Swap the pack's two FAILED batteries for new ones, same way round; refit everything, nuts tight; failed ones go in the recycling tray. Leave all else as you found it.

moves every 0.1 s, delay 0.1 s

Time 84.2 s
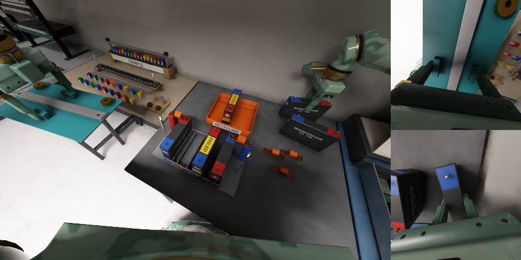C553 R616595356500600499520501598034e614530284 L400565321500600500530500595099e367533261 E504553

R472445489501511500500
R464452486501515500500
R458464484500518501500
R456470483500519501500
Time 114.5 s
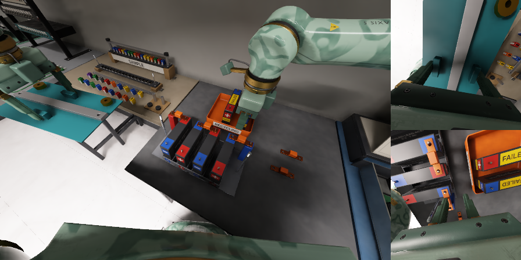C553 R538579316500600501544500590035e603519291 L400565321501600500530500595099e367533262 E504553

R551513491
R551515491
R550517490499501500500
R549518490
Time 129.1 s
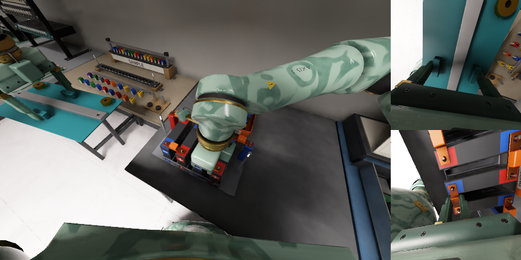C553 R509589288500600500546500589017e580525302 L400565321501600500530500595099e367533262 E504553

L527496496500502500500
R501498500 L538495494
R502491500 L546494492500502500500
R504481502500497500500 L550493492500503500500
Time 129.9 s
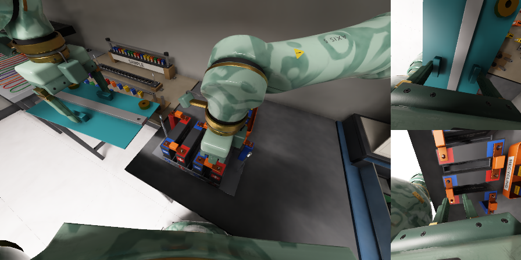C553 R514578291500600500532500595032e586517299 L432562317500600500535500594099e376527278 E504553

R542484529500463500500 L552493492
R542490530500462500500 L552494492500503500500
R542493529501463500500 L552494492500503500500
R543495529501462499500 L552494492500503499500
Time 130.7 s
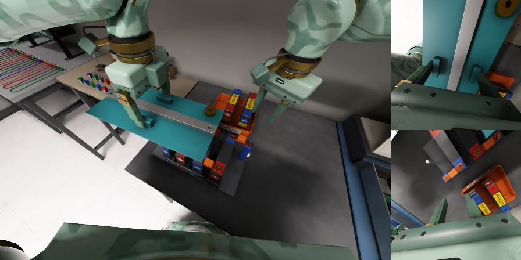C553 R549568317499600500433500574042e612511280 L477559312500600500541501591099e407517302 E504553

R510499507501490499500 L551504492500502499500e550501515
L548510493500502499500e547506512
L533520495e532514509
R500499499500500500500 L516529497500501499500
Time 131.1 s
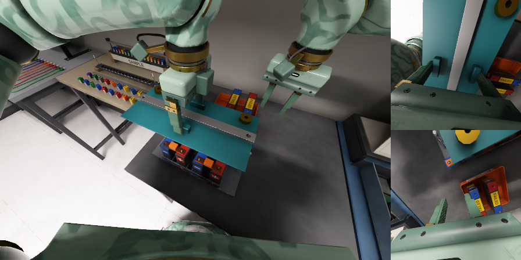C553 R555567321500600500420500560042e613511278 L498562309500600500544500590099e427517309 E504553

L505527499
L501517500
L500507500
L500501499
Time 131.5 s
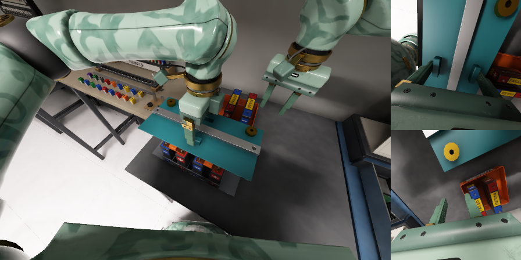C553 R555568321500600500420500560042e614511278 L503573309500600500545500589099e431525311 E504553

R499500499
hold
hold
hold
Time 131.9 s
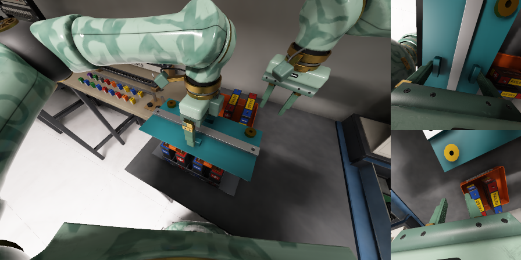C553 R555568321500600500420500560042e613511279 L503574309500600500545500589099e431526311 E504553

hold
L499498500
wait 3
L499502499
L499507500
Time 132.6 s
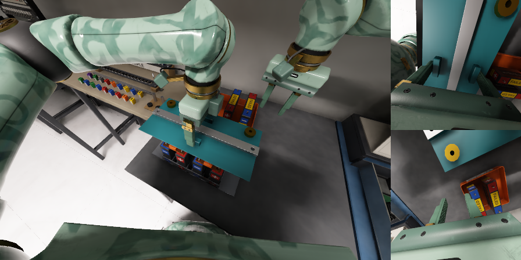C553 R555568321500600500420500560042e613511279 L502574309500600500545500589099e431526311 E504553

L499511500
L500513500
L500513499
L500510499
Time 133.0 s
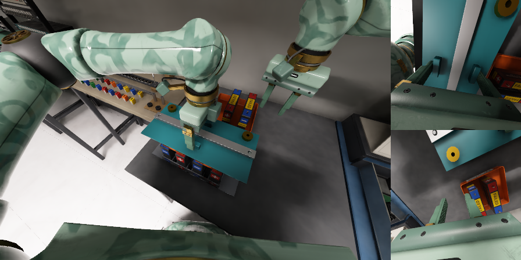C553 R555568321500600500420500560042e613511279 L502580309500600500545500589099e431530312 E504553

hold
L500500499
hold
hold
L499500500500500500511
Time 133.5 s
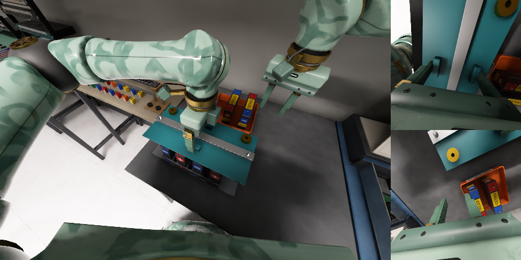C553 R555568321500600500420500560042e613511279 L502582309500600500545500589099e431532312 E504553

hold
hold
hold
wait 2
L500494499
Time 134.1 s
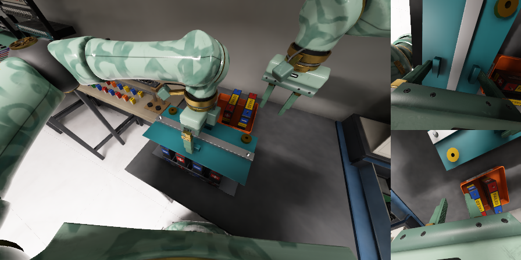C553 R555568321500600500420500560042e613511279 L502583309500600500545500589110e430532312 E504553

L500486499
L499473500500498500500
L498459502500494500500
R498500498500497500500 L494461507500482501500e495466493
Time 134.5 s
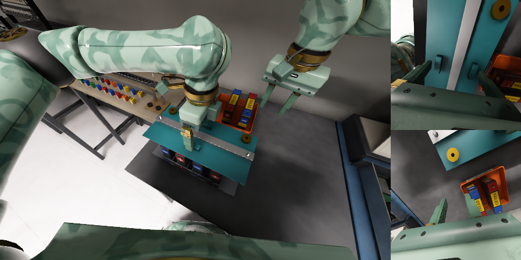C553 R555568321500600500420500560042e613511279 L502576309500600500544500590110e430527312 E504553

R495501495500492500500 L489478512500465501500e490475493
R490504491500484500500 L485495517500454500500e486482493
R485507486500475500500 L483504519500451500500
R480509481500468500500 L484507518500450500460
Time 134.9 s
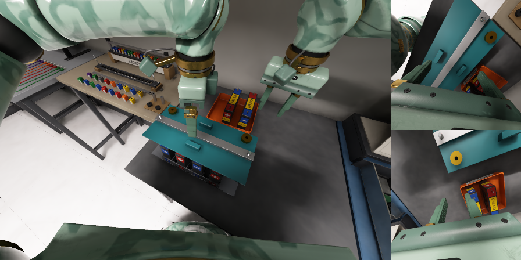C553 R552568319500600500413500550042e613510279 L498565314500600500500500600110e426515308 E504553

R477511477500462500500 L484508517500450500460
R476511477500461500500 L484508518500450500460
R478510479500464500500 L484508518500450500472
R482508483500472500500 L484508518500450500500
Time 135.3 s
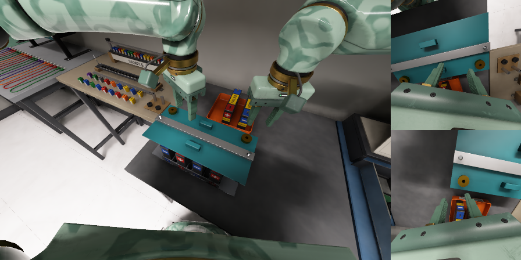C553 R543573310500600500400500499042e610511282 L491569322500600500432500573053e421510305 E504553

R488506488500481500500 L484508518501451500500
R493503494500489500500 L485508517501452500500
L485508516500453500500
L487506514500461500500
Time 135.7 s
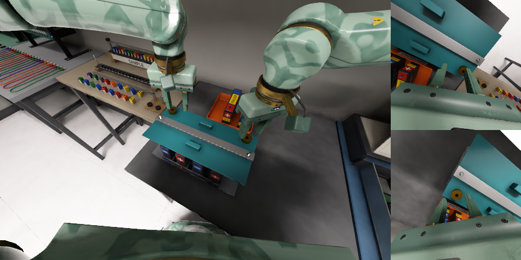C553 R538576305500600500405501468042e607511285 L484573330500600500400500508042e418505303 E504553

L491505510500472500500
L495502506500484500500
L498500502500494501500
hold
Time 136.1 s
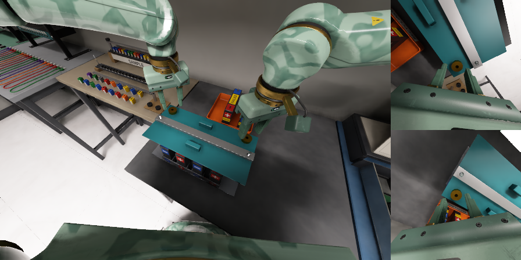C553 R538576305500600500405500468042e606511285 L480575334500600500407500464042e418504302 E504553

hold
L500500499
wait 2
L500500499
hold
L500500499
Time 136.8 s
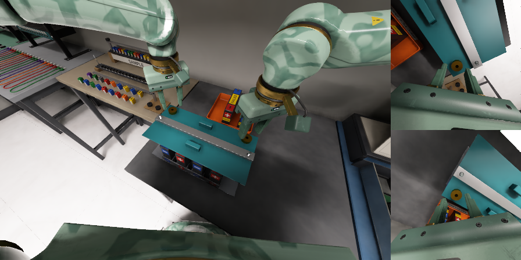C553 R538576305500600500405500468042e607511285 L480575334500600500407500464042e418503302 E504553

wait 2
R500506498 L499506498
R499512497 L498512497501500499500
R499515498 L498514498
R500514499 L499512500
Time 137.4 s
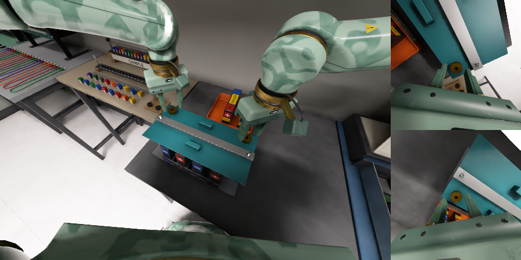C553 R538578304500600500405500468042e606512286 L479578334500600500407500464042e417505302 E504553

R501509499 L500508499
hold
hold
R499499499500499500460 L500499500500500500460
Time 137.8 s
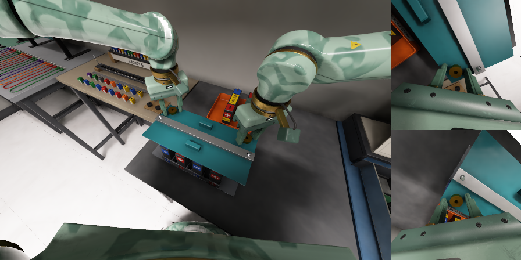C553 R538582304500600500405500468042e606514286 L479582334500600501407500464042e417506303 E504553

R499499500500500500460 L500499500500500500460
R500499500500500501471 L500499500500500500472
hold
R500498499 L500498499
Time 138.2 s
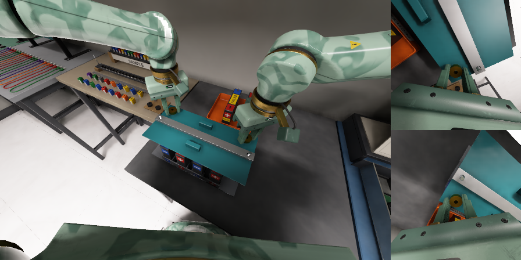C553 R538582304500600500405500468029e607514286 L479581334500600501407500464028e417506303 E504553

R499492498500499499500 L499494499500499500500
R499485496500497499500 L497487498500498500500
R497481490500492500500 L492482494500494500500
R495481485500486500500 L486480491500489501500
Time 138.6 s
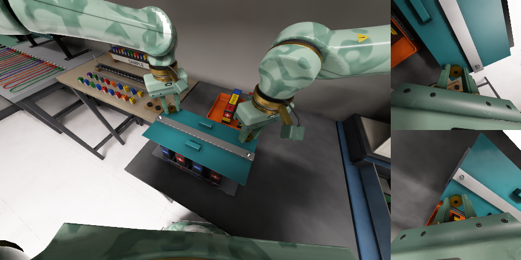C553 R537579304500600500406500466029e607513286 L479579333500600500407501462028e417505302 E504553

R494486482500483500500 L482484489500486501500
R494492482500483500500 L480490489500485500500
R494495484500485500500 L482494490500487500500
R495496486500487500500 L487496492500490500500
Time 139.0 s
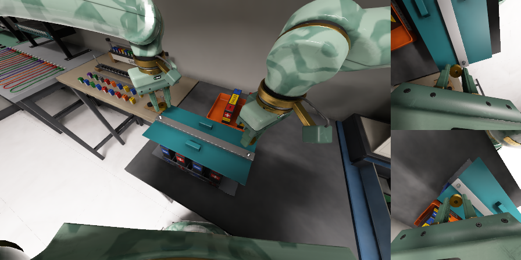C553 R535573297500600500416500445029e606509285 L472572329500600501416501445028e410499296 E504553

R497497492 L493498495500495500500
R499499497500498500500 L498499498499498500500
hold
hold
